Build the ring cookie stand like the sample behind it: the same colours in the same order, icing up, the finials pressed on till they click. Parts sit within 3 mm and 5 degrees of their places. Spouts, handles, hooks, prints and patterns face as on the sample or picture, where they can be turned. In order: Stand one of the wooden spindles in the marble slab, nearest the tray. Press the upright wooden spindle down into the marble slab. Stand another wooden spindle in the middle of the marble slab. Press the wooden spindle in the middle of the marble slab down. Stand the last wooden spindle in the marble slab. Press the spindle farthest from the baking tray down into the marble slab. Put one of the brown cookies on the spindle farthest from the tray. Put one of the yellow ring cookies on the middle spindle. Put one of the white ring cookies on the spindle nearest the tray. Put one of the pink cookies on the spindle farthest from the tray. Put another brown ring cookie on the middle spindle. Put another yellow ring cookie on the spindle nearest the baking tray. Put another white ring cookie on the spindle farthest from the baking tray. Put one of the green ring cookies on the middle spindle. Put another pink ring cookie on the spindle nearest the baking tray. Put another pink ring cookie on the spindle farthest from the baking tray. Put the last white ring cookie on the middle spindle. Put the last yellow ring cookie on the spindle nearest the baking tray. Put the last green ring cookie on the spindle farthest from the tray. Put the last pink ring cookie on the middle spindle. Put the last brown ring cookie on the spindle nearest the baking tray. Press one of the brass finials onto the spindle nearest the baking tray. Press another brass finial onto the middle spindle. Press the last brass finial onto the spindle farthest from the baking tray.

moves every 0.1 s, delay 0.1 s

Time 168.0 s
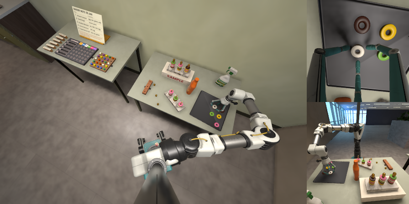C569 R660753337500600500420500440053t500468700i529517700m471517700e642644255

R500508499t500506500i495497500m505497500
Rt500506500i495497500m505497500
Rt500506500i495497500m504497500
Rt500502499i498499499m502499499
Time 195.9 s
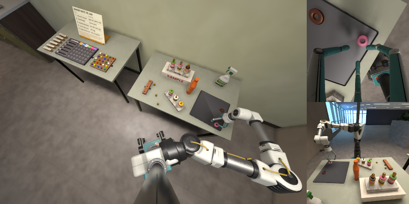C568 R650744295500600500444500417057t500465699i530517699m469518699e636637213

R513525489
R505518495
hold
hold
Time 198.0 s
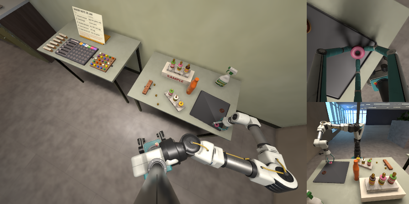C568 R654755291500600500445500417043t500472699i524514699m476514699e636641213

R498497500t500501500i499499500m501499500
R494488503t500504499i494496498m506496498
R487476507t500508498i489494497m511494497
R473468516i490494497e501492506
R459465525e504494514
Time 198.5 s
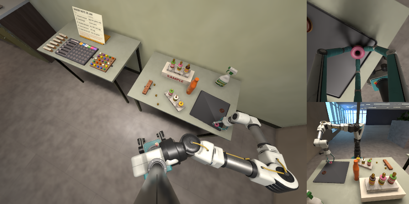C568 R653753292500600500445500417040t500473699i522513699m478513699e636640213

R448467533m509494497e506494521
R442469538e509497529
R439471539e510499535
R437472540e511502539
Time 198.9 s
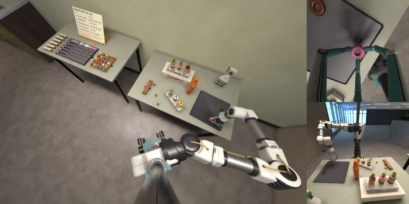C568 R640743300500600500445500417039t500473699i522513699m478513699e637637217

R437472540e511505544
R436472540e510507548
R437472540e509510553
R437472540e508513556
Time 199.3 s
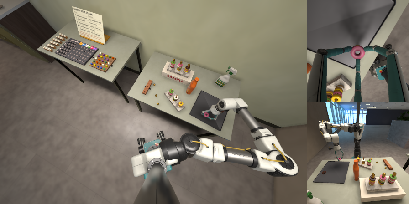C568 R622735313501600500445501417039t500473699i522513699m478513699e640638229

R437472540
R437472540
R436472540
R436473540
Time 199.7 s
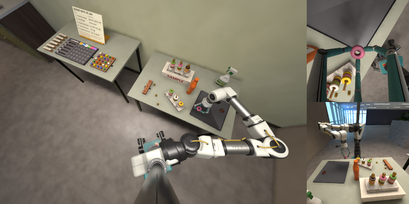C568 R603727325501600500445500417039t500473699i522513699m478513699e642642246

R436475540
R436478540
R435484541
R434490541
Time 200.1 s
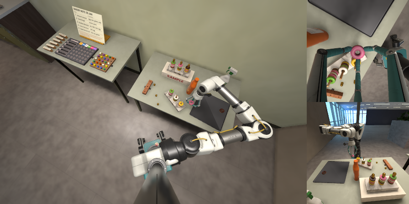C569 R584720337500600500445500417039t500473699i522513699m478513699e640648269

R435496540
R439500537e466520566
R451504530
R464506521
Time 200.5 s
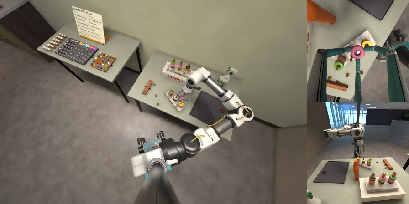C569 R565718350500600500445500417039t500473699i522513699m478513699e631656292

R479505512
Ri492494498
R496501501
hold
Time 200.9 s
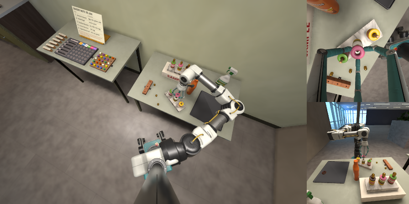C569 R557719355500600500445500417039t500473699i522513699m478513699e626658301

hold
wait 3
R500498498
hold
hold
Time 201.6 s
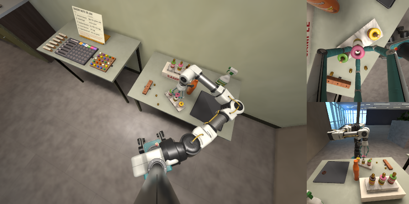C569 R556720355500600500445500417039t500473699i523513699m478513699e626658301

hold
hold
R499509498
R499519498
R500529498
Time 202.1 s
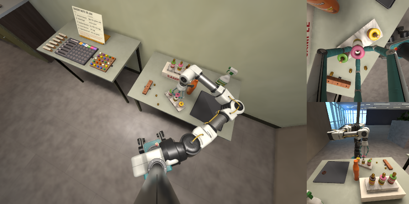C569 R556720355500600500445500417039t500473699i523513699m478513699e626658301

R500531499
R500527499t500508498m508494498
R500519499
R500511499
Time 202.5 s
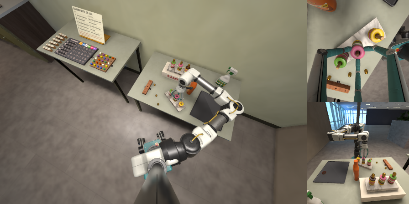C569 R556729355500600500445500417039t500473699i523513699m478513699e626660300

hold
hold
hold
R499499499t500506498i493495498m506495498
